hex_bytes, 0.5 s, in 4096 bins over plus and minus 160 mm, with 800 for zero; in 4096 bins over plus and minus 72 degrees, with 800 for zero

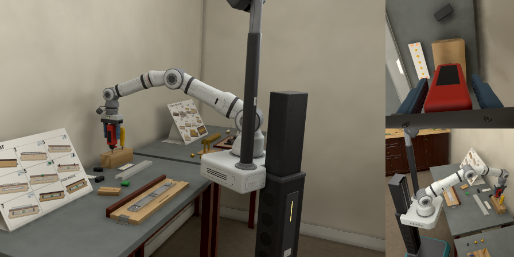R -414 425 1822, 0 100 -1, -89 0 46, 66. Base. Camera 587, 1 20 98, 100 -3 0

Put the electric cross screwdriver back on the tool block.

8017E85377FE8037F866D800800800
